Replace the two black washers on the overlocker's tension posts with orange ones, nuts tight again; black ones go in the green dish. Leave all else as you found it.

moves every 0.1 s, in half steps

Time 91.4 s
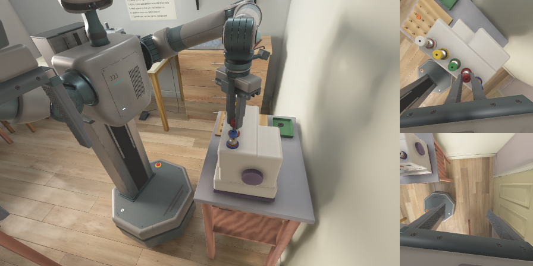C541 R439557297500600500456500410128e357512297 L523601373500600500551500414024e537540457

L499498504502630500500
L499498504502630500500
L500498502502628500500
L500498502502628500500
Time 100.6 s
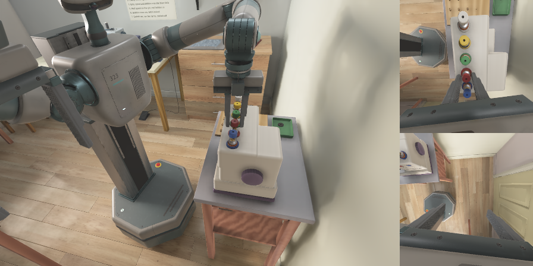C541 R439557297500600500456500410128e357512297 L523601373500600500600500496032e535535457

L499498504500372500500e486468500
L500498502500372498500
L497498504500372498500
L497498504500372500500
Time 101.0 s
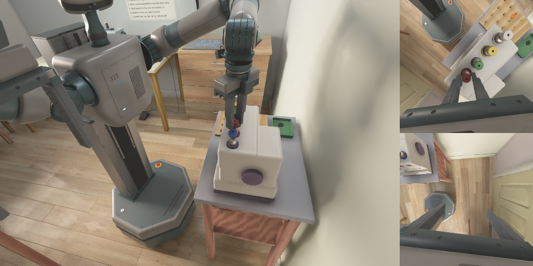C541 R439557297500600500456500410128e357512297 L523601373500600501574500568032e533529457

L499498504498372500500
L499498504498372500500
L500498502500372500500e477460494
L500498502500370500500
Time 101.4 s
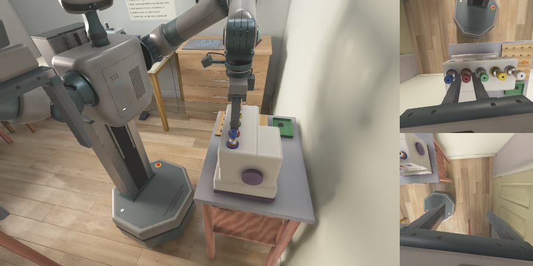C541 R439557297500600500456500410128e357512297 L523601373500600500505500600032e530523458

L500496502500370500500
L500496502500372498500
L499498504500380500500
L499498504500416500500
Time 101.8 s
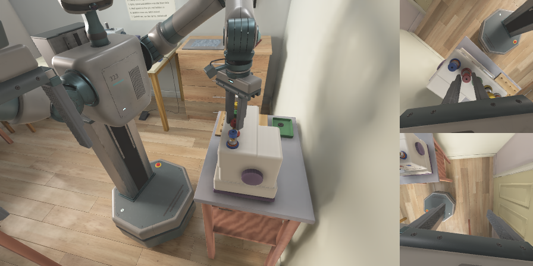C541 R439557297500600500456500410128e357512297 L523601373500600500435500576032e525516457

L499498504500456500500
hold
hold
hold
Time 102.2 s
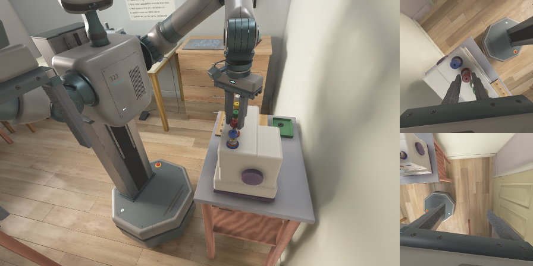C541 R439557297500600500456500410128e357512297 L523601373500600500427500568032e524514456

L498498502500546500483
L498498502500592500500
L500498502500624500500
L500498502500634500500
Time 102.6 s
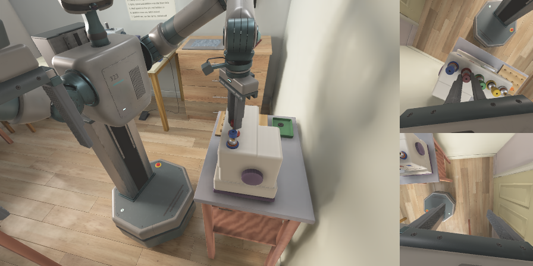C541 R439557297500600500456500410128e357512297 L523601373500600500471500596024e527518457

L500498502500636500500
L500498502500636500500e524542500
L498498502500636500500
L498498502500636500500
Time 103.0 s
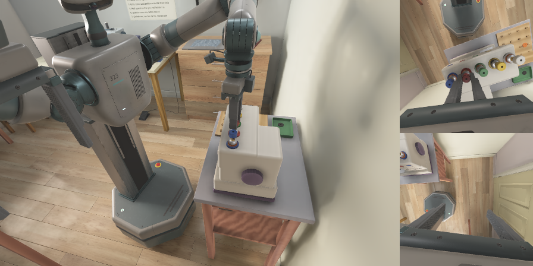C541 R439557297500600500456500410128e357512297 L523601373500600500542500591024e531525458

L497498504500636500500
L499498504500636500500
L499498504500636500500e515536496
L499498504500638500500
